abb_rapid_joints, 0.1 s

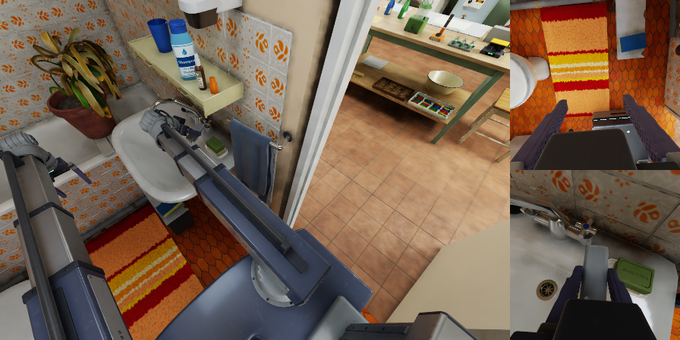R joints -1 84 93 -40 -77 75, 685 -310 954, 24 -62 -75, -93 -36 0, 35. L joints 0 155 188 0 -90 0, 794 171 893, 0 0 -100, 0 -100 0, 80. Torso joints 642. Camera 16 -50 1584, 44 -40 -80, -68 -74 0
T_ROB_R: MoveAbsJ [-0.8,84.2,93.4,-40.0,-76.7,74.7], vmax, fine, tool0;
T_ROB_R: g_MoveTo 35.0;
T_ROB_L: MoveAbsJ [0.1,155.0,188.4,0.0,-90.1,-0.1], vmax, fine, tool0;
T_ROB_L: g_MoveTo 80.0;
Set_torso [642.3];

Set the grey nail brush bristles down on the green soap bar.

T_ROB_R: MoveAbsJ [2.5,68.5,77.7,-37.8,-76.5,72.5], vmax, fine, tool0;
T_ROB_R: g_MoveTo 25.0;
